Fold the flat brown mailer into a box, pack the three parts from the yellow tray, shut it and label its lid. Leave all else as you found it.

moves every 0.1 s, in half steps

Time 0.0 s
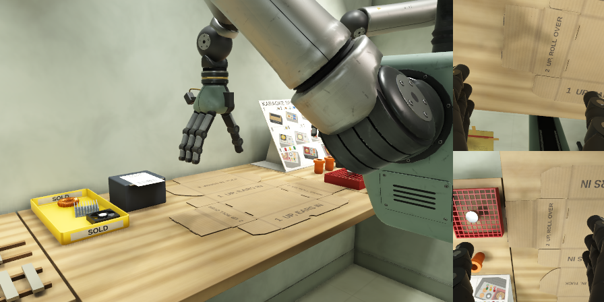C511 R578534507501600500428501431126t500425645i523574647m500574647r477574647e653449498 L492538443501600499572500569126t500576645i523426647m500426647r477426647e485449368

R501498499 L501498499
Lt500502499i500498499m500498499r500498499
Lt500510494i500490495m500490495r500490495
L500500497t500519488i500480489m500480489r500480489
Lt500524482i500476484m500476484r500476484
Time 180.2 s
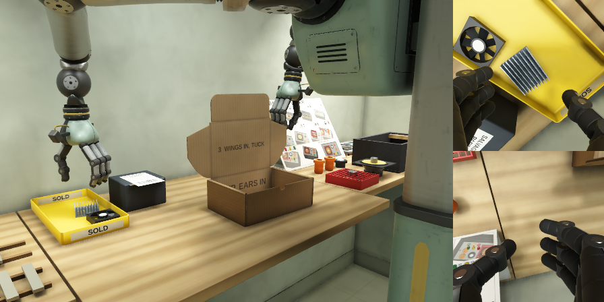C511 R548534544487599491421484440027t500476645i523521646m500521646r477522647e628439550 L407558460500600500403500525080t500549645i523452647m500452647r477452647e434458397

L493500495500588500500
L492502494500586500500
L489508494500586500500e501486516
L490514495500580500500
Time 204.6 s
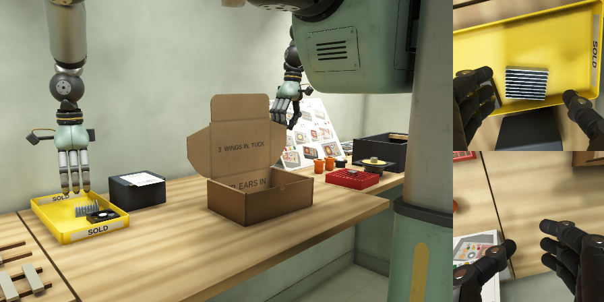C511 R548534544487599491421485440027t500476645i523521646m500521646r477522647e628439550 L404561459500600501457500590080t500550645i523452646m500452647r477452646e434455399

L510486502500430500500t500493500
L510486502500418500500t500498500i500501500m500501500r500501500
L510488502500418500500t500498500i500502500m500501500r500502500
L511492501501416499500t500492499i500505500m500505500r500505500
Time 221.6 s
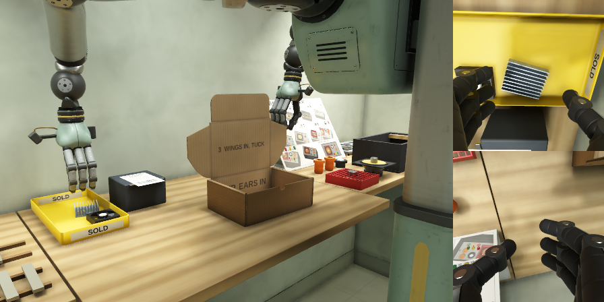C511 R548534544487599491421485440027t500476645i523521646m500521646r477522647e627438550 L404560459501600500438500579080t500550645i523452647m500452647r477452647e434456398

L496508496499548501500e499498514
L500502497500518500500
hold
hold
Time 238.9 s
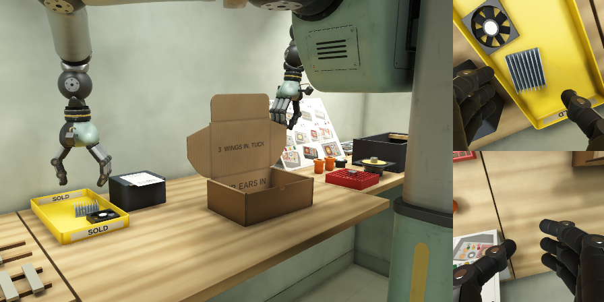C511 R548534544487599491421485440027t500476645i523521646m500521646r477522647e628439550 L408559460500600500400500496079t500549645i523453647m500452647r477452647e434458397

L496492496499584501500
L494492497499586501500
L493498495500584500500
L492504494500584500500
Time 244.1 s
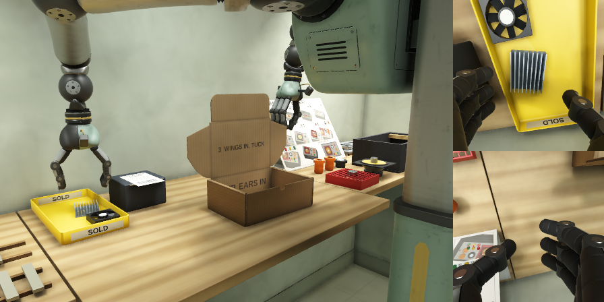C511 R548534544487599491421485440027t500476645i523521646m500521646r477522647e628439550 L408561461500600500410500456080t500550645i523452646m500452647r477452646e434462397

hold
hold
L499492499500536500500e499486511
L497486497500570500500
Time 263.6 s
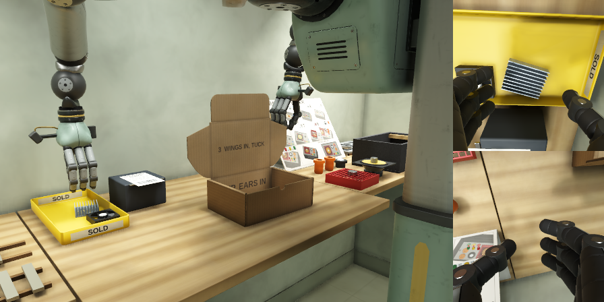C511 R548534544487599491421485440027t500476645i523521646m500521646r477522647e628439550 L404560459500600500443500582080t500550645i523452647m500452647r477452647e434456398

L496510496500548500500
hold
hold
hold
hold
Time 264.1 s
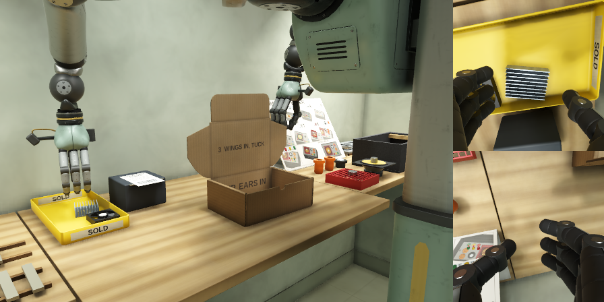C511 R548534544487599491421485440027t500476645i523521646m500521646r477522647e628439550 L404561459501600500455500589080t500550645i523452647m500452647r477452647e434456399

L506492500500466500500t500497500i500502500m500502500r500502500
L507486502500430500500t500495500i500505500m500505500r500505500
L508486500500416500500t500495500e499502501
L508490500500416500500t500498500i500501500m500501500r500501500
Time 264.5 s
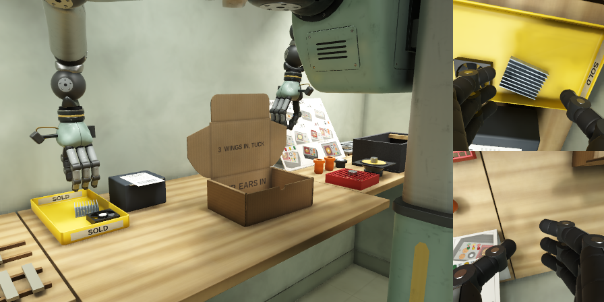C511 R548534544487599491421485440027t500476645i523521646m500521646r477522647e628439550 L405559459500600500423500564073t500546645i523455647m500455647r477455647e434456398

L510492502500416500500t500487499i500506500m500506500r500506500
L511496501500416500500t500501500i500502500m500502500r500502500
L513498502500414500500t500498500i500503500m500504500r500504500
L513504502500414500500t500504500i500499500m500499500r500499500
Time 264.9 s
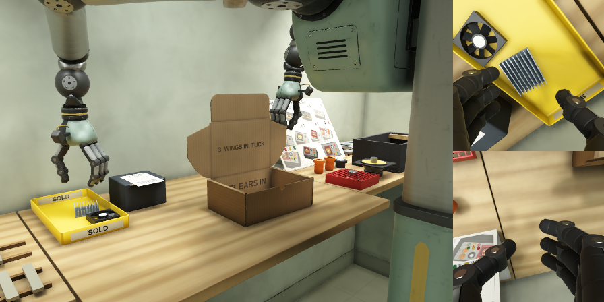C511 R548534544487599491421485440027t500476645i523521646m500521646r477522647e628439550 L407558460500600500400500506066t500542645i523459647m500458647r477458647e434459397

L513510502500414500500t500502500
L511512503501422499500
L507508502501450499500
L504502499
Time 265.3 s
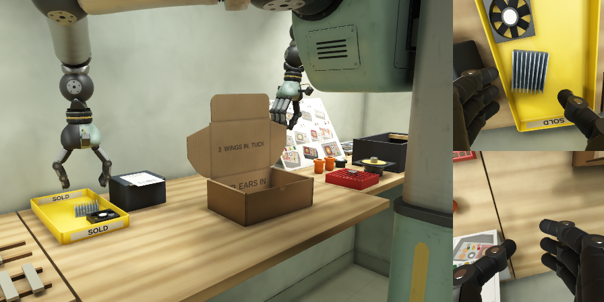C511 R548534544487599491421485440027t500476645i523521646m500521646r477522647e628439550 L408561461500600500411500455069t500544645i523458647m500458647r477458647e434463397

hold
L501498499
L500496500500506500500t500502500i500498500m500498500r500498500
L499492499500536500500t500505500i500495500m500495500r500495500
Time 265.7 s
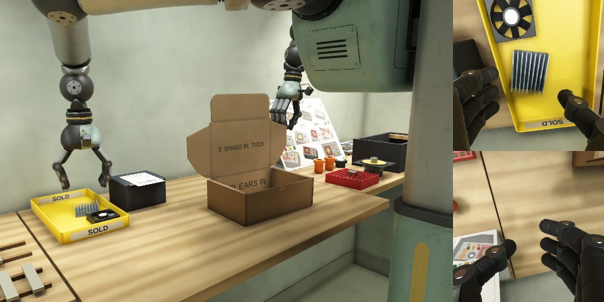C511 R548534544487599491421485440027t500476645i523521646m500521646r477522647e628439550 L408561461500600500411500455069t500544645i523458647m500457647r477457647e434463397

L497488497499568501500t500506500i500494500m500494500r500494500e498480507
Re494500500 L496486496500584503500e497476506
L495486494500586500500
L494490497500584500500
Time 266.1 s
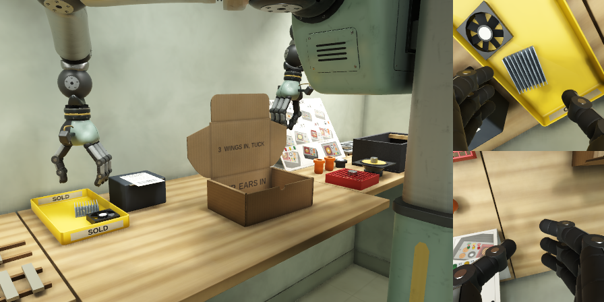C511 R548534544487599491421484440027t500476645i523521646m500521646r477522647e628438550 L407558460500600500400500509080t500549645i523452647m500452647r477452647e434458397

L496498496500586500500
L493500495500584500500
L492504494499584501500
L490508495500586503500
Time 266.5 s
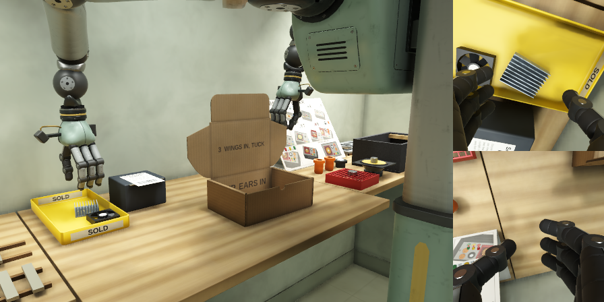C511 R548534544487599491421485440027t500476645i523521646m500521646r477522647e628439550 L405559460500600500425500567080t500550645i523452647m500452647r477452647e434457398

L493512495500580500500e498490515
L497510497500550500500
hold
hold
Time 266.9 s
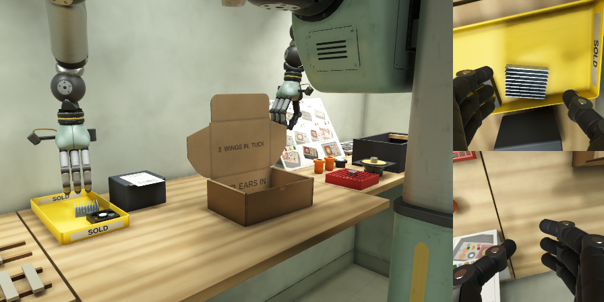C511 R548534544487599491421485440027t500476645i523521646m500521646r477522647e627438550 L404561459500600500456500590080t500550645i523452647m500452647r477452647e434455399

hold
L504492499500466500500t500497500i500503500m500503500r500503500
L508486500500430500500t500493500
L510486502500416500500t500498500i500501500m500501500r500501500
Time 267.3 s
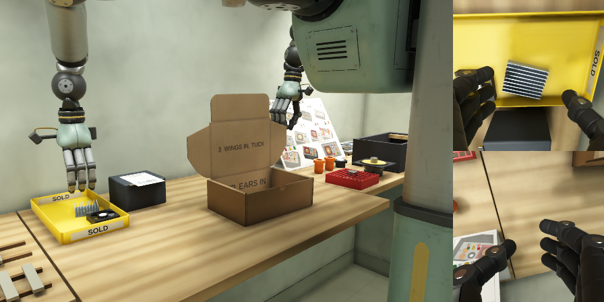C511 R548534544487599491421485440027t500476645i523521646m500521646r477522647e627438550 L405560460500600500436500577077t500548645i523454647m500454647r477453647e434456398

L508488500500416500500t500499500i500501500m500501500r500501500
L510492502501418499500t500492500i500505500m500505500r500505500
L510494502501416499500t500501500i500501500m500501500r500501500
L511500501500416500500t500497500i500503500m500503500r500503500
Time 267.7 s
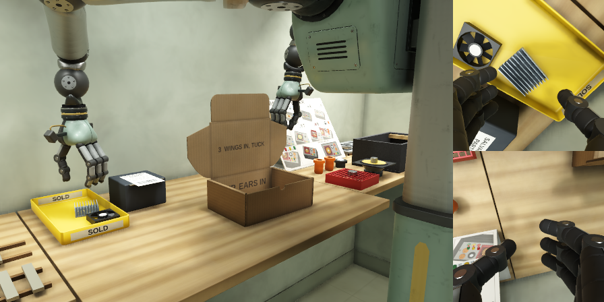C511 R548534544487599491421485440027t500476645i523521646m500521646r477522647e627438550 L406558460500600500405500532070t500544645i523456647m500456647r477456647e434459397

L511504503500416500500t500504500i500499500m500499500r500499500e501512507
L513510505500416500500e502514509
L511512503500422500500e502512509
L508510500500452500500t500501500i500499500m500499500e503510506
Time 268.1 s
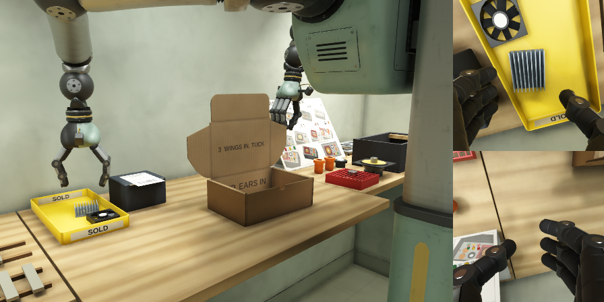C511 R548534544487599491421485440027t500476645i523521646m500521646r477522647e628439550 L408560461500600500404500471072t500546645i523456647m500456647r477456647e434461397

L503502500500482500500
hold
hold
hold
hold
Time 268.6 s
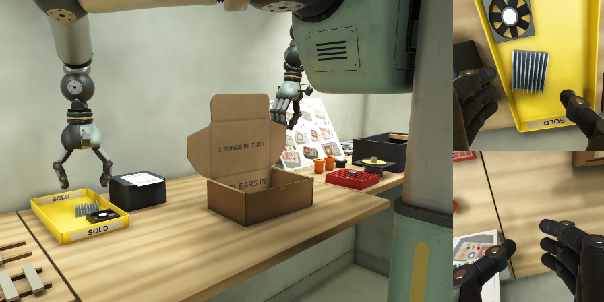C511 R548534544487599491421485440027t500476645i523521646m500521646r477522647e628439550 L409561461500600499410500457073t500546645i523456647m500455647r477456647e434462397

L500492497500534500500t500504500i500496500m500496500r500496500
L496486496500570500500
L493486495501584501500
L495490494500584500500
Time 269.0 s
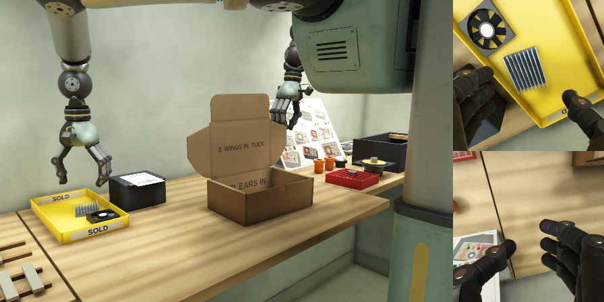C511 R548534544487599491421485440027t500476645i523521646m500521646r477522647e628439550 L407559461500600500400500505080t500549645i523452647m500452647r477452647e434460397

L496492496500584500500
L494494497500582500500
L493498495500584500500e498484513
L492504494499584501500
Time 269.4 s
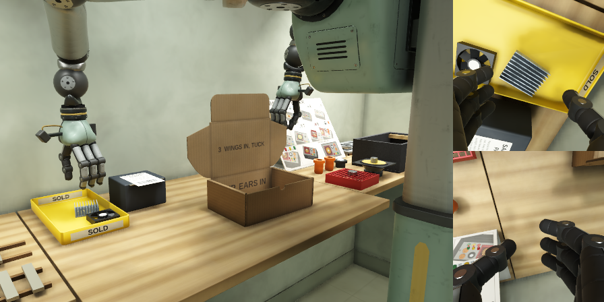C511 R548534544487599491421484440027t500476645i523521646m500521646r477522647e627438550 L406559460501600500422501562080t500550645i523452647m500452647r477452647e434457398

L492510494500582503500
L492514494500578500500
L496508496500548500500
L500502497500518500500
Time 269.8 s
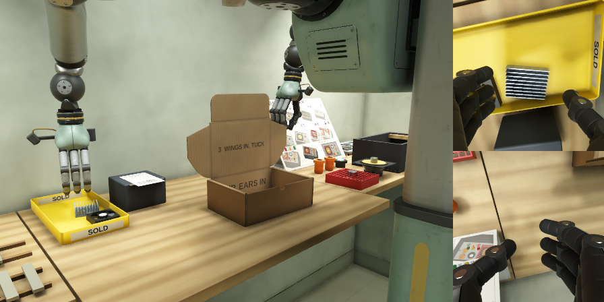C511 R548534544487599491421485440027t500476645i523521646m500521646r477522647e627438550 L404561459500600500456500590080t500550645i523452647m500452647r477452647e434456399

hold
hold
hold
hold
L506492500501464501500t500497500i500503500m500503500r500503500
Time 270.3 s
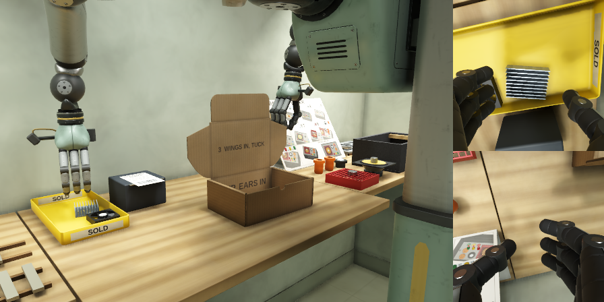C511 R548534544487599491421485440027t500476645i523521646m500521646r477522647e627438550 L404561459500600500455500589080t500550645i523452647m500452647r477452647e434456399

L507486502501430501500t500493500
L508486500500416500500t500498500i500501500m500501500r500501500
L510488502501416499500t500498500i500501500m500501500r500501500
L510492502500416500500t500492500i500505500m500505500r500505500e503506503
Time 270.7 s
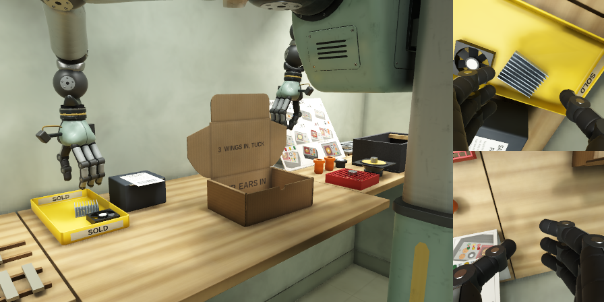C511 R548534544487599491421485440027t500476645i523521646m500521646r477522647e627438550 L405558460500600501411500546075t500546645i523454647m500454647r477454647e434458397

L511496501499418499500t500502500i500501500m500501500r500501500e502504509
L513498502501416499500t500494500i500504500m500504500r500504500
L514504503501414499500t500503500i500499500m500499500r500499500
L513512502500416500500
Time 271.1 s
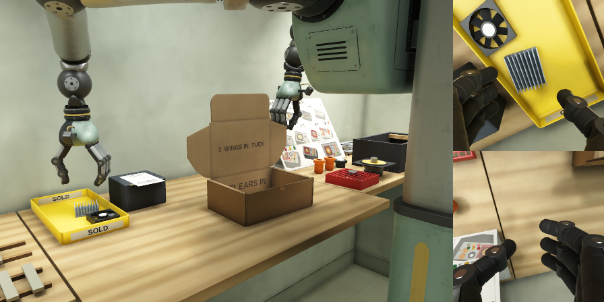C511 R548534544487599491421485440027t500476645i523521646m500521646r477522647e628439550 L408559461500600500401500485069t500544645i523457647m500457647r477457647e434460396

L513514505500422500500i500498500m500498500r500498500
L508508503500452500500
L504502499500482500500
hold
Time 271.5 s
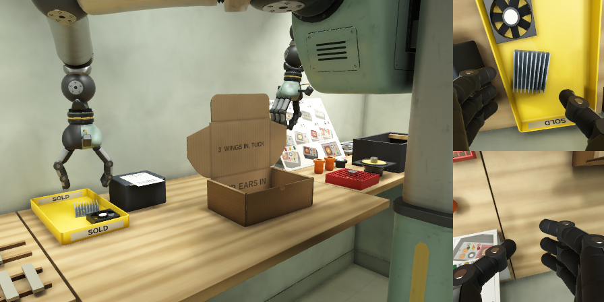C511 R548534544487599491421485440027t500476645i523521646m500521646r477522647e628439550 L409561461500600500410500457073t500546645i523455647m500455647r477455647e434462397

hold
L499492499500534500500t500502500i500498500m500498500r500498500
L494486497500570500500t500504500i500496500m500496500r500496500
L493484495500584500500
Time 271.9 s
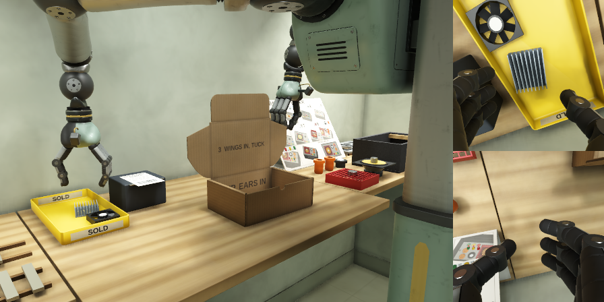C511 R548534544487599491421485440027t500476645i523521646m500521646r477522647e628439550 L408559461500600500401500489077t500548645i523453647m500453647r477453647e434461397

L495488494500584500500e501478507
L495492494500584500500
L493494495499584501500
L493500495499584501500
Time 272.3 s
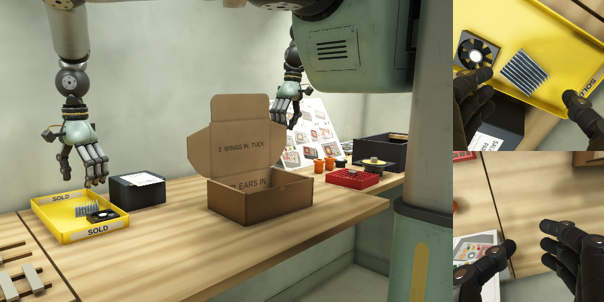C511 R548534544487599491421485440027t500476645i523521646m500521646r477522647e627438550 L406558460500600500413500549080t500549645i523452647m500452647r477452647e434457397

L492504494500584500500
L490510492501584501500
L492512494501578501500
L496508496500550500500
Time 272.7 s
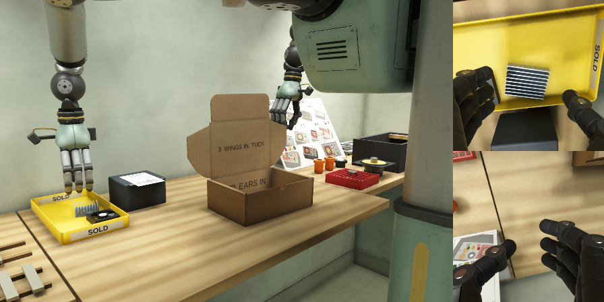C511 R548534544487599491421485440027t500476645i523521646m500521646r477522647e627438550 L404561459500600500454500589080t500549645i523452647m500452647r477452647e434456398

L499502499
hold
hold
L506492500500464500500
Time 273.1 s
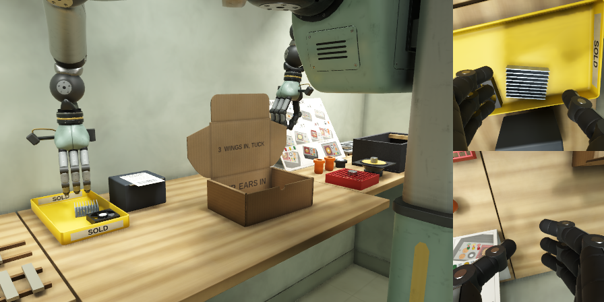C511 R548534544487599491421485440027t500476645i523521646m500521646r477522647e627438550 L404561459500600500454500589080t500549645i523452647m500452647r477452647e434456399

L508486500500428500500e501502501
L510486502500416500500e499506501
L510488502500414500500e499510501
L510492502500416500500e498510504
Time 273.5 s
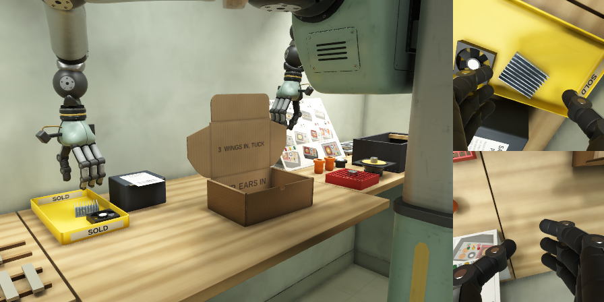C511 R548534544487599491421485440027t500476645i523521646m500521646r477522647e628439550 L406559460500600500411500545080t500549645i523452647m500452647r477452647e434457397

L508494503500416500500e500510506
L513500502500414500500e501514504
L513504502501414499500e500516503
L511510503501414499500
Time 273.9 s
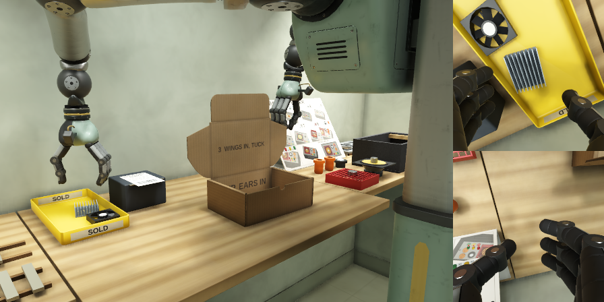C511 R548534544487599491421484440027t500476645i523521646m500521646r477522647e628438550 L408559461500600500402500483080t500549645i523452647m500452647r477452647e434459397

L513516502500420500500
L508508503500452500500
L504500502500482500500
hold
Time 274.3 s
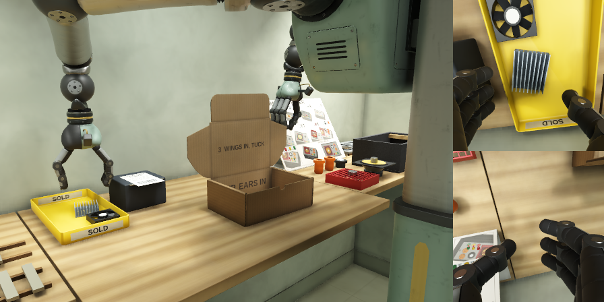C511 R548534544487599491421485440027t500476645i523521646m500521646r477522647e627438550 L409561461500600500411500454080t500549645i523452647m500452647r477452647e434462397

hold
L499492496501536501500
L496488496501572501500
L493486495500586500500
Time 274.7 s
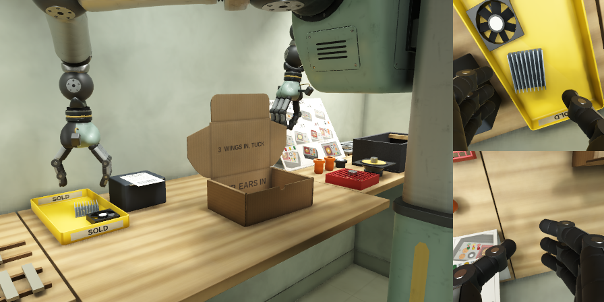C511 R548534544487599491421485440027t500476645i523521646m500521646r477522647e627438550 L408560461500600500401500486080t500549645i523452647m500452647r477452647e434461396

L493488495500584500500
L496492496499586501500e499480511
L496494496499584501500
L493498495500584500500
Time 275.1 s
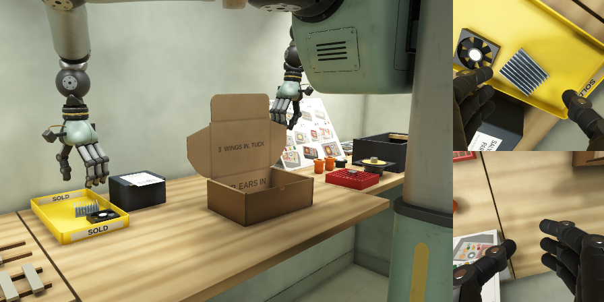C511 R548534544487599491421485440027t500476645i523521646m500521646r477522647e628439550 L406558460500600500412500548080t500549645i523452647m500452647r477452647e434457397

L492504494500584500500
L490510495500584500500
L492512494499580501500
L496508496500550503500
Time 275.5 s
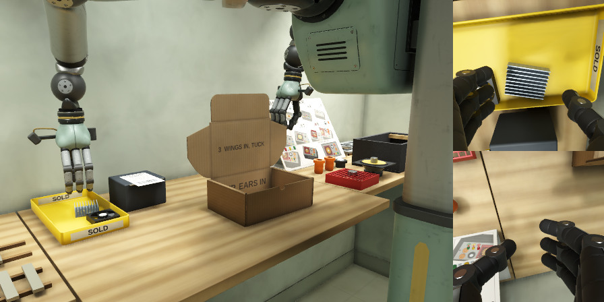C511 R548534544487599491421485440027t500476645i523521646m500521646r477522647e628439550 L404561459500600500453500588080t500549645i523452647m500452647r477452647e434456399

L500502497501518501500
hold
hold
L506492500500464500500t500497500i500502500m500502500r500502500
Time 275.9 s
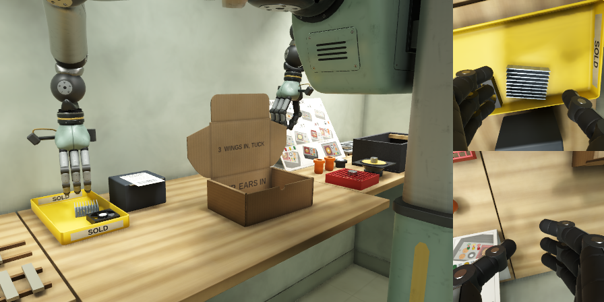C511 R548534544487599491421485440027t500476645i523521646m500521646r477522647e628439550 L404561459500600500454500589080t500549645i523452647m500452647r477452647e434456398

L508486503500430500500i500501500m500501500r500501500
L510486502500416500500t500490499i500505500m500505500r500504500e500504503
L511490501501416499500t500499500i500502500m500503500r500502500e500504500
L510492502501416499500t500495500i500504500m500504500r500504500
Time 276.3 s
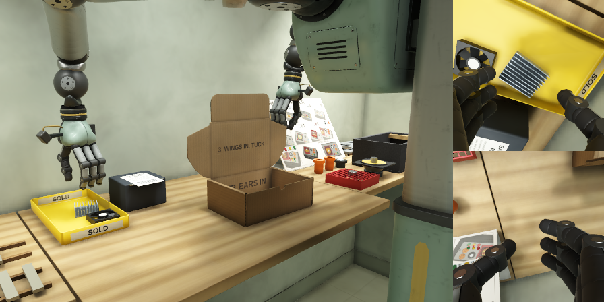C511 R548534544487599491421484440027t500476645i523521646m500521646r477522647e627438550 L406559460500600500411500545071t500544645i523455647m500455647r477454647e434457397

L510494502500418500500t500503500i500501500m500501500r500501500
L511500501500416500500i500499500m500499500
L511504503500416500500i500499500m500499500
L514510503501416499500
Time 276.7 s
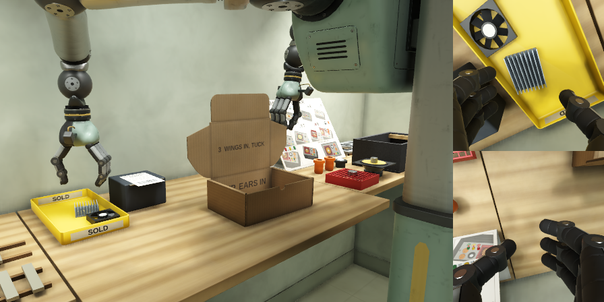C511 R548534544487599491421485440027t500476645i523521646m500521646r477522647e627438550 L408559461500600500401500484073t500546645i523455647m500455647r477456647e434460396

L513512505501422499500
L508510500500452500500
L504502499500482500500
hold
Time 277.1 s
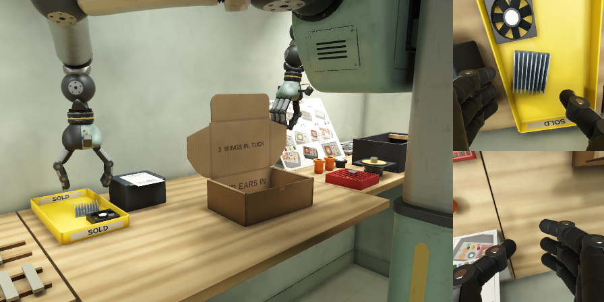C511 R548534544487599491421485440027t500476645i523521646m500521646r477522647e627438550 L409561461500600500410500456073t500546645i523455647m500455647r477456647e434463396

hold
L499492499500536500500t500502500i500499500m500498500r500498500
L494486497499570501500t500504500i500496500m500496500r500496500e499480511
L493486495499582501500e502476509
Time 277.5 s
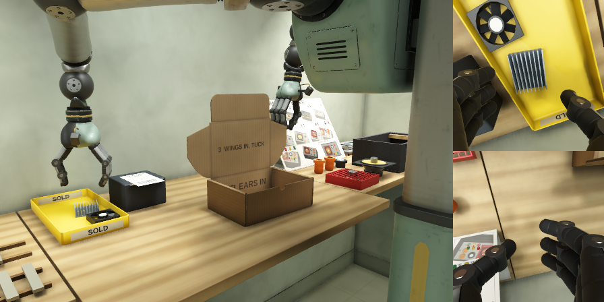C511 R548534544487599491421485440027t500476645i523521646m500521646r477522647e627438550 L408560461500600500402500480076t500547645i523454647m500454647r477454647e434461397

L496488496500584500500
L496492496500584500500i500499500
L493496495500582500500
L492500497500582500500
